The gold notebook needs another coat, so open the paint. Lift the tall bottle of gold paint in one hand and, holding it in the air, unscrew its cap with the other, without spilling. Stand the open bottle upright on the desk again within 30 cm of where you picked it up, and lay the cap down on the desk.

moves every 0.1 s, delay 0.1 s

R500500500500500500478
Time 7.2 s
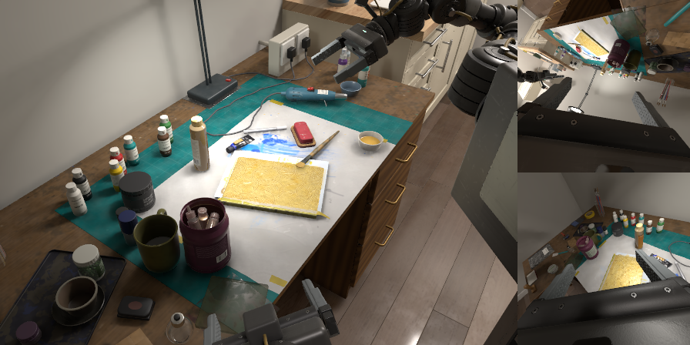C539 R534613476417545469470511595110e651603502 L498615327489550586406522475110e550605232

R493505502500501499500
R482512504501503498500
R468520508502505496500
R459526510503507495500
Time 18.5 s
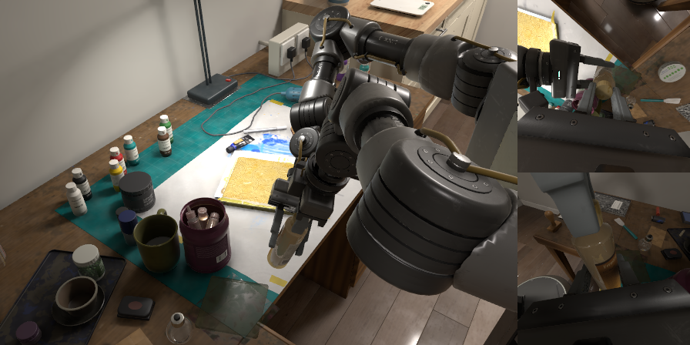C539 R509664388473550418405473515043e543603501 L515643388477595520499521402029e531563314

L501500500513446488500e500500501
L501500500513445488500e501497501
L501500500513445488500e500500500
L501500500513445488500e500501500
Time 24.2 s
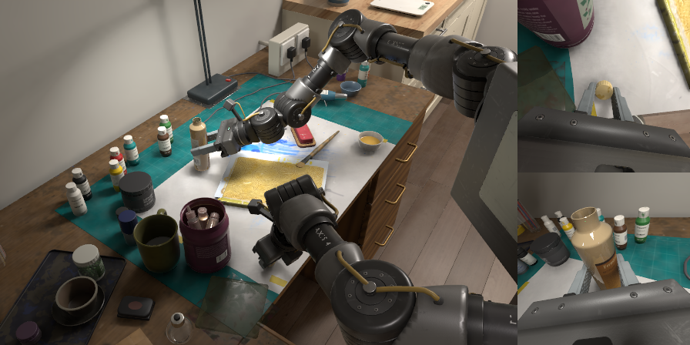C539 R452679493408538509510500600043e556607508 L503693406477593530579500562029e534619327

hold
R500500500500500500535
L500502500
L500500500
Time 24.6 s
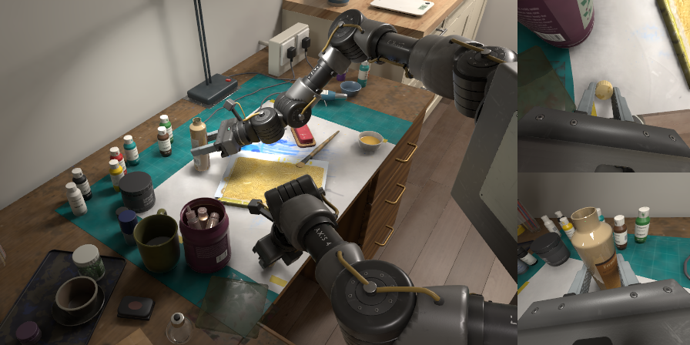C539 R452679493408538509510500600053e556607508 L503693406477593530579500562029e534619327

hold
hold
hold
hold
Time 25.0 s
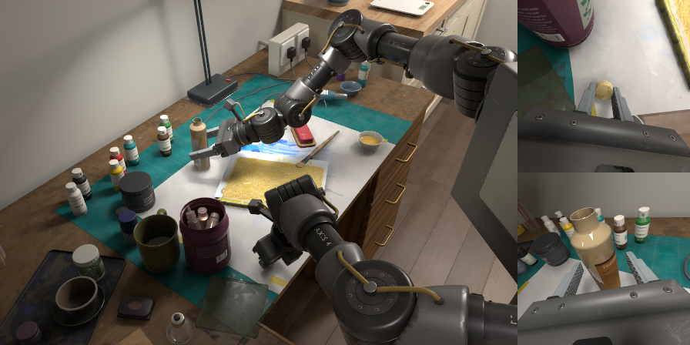C539 R452679493408538509510500600078e556607508 L503693406477593530579500562029e534619327

hold
hold
L500501499
L501503499
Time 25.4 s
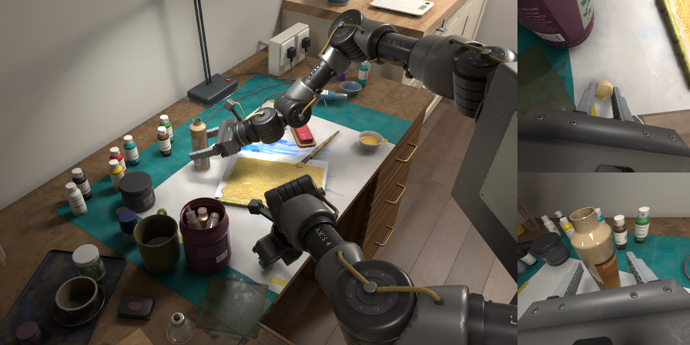C539 R452679493408538509510500600078e556607508 L503693406477593530579500562029e534619327

L501505500
L500506500
L500506500
L500500500
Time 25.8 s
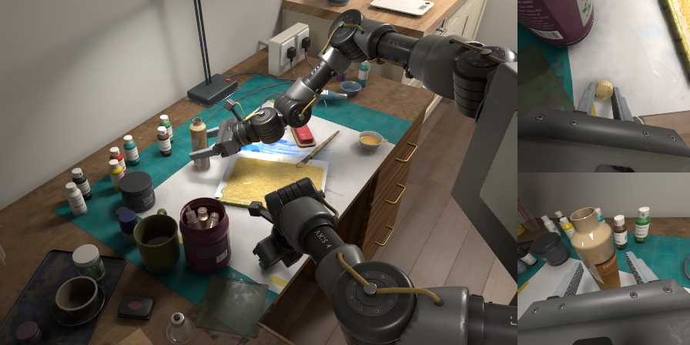C539 R452679493408538509510500600078e556607508 L503694406477593530579500562029e534620327

hold
hold
hold
hold
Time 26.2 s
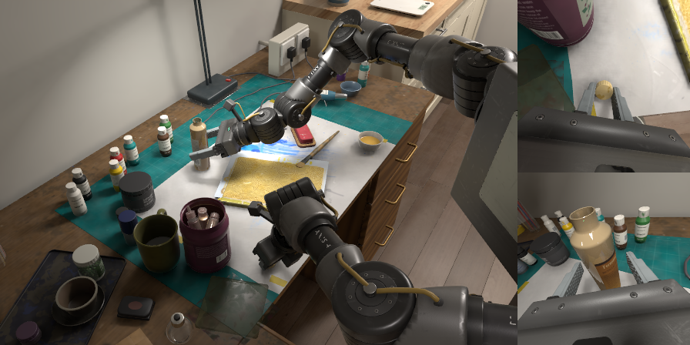C539 R452679493408538509510500600078e556607508 L503694406477593530579500562029e534620327

hold
L500500499500500500523
hold
hold
